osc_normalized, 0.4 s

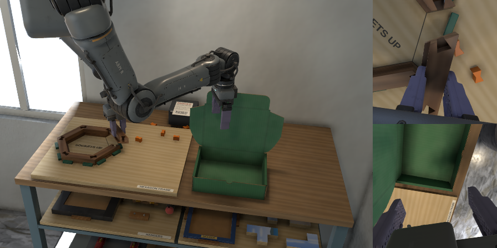R 463 13 271, 0 0 -100, 0 -100 0, 94. L 133 271 86, 1 0 -100, 95 31 1, 28. Base. Camera 64 -1164 1007, 20 83 -53, 98 -21 3

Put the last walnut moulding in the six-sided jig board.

[0.000, 0.000, 0.000, 0.000, 0.000, 0.000, -1.00, -0.098, 0.151, -0.053, 0.010, 0.003, -0.224, 0.99, 0.000, 0.000, 0.000]
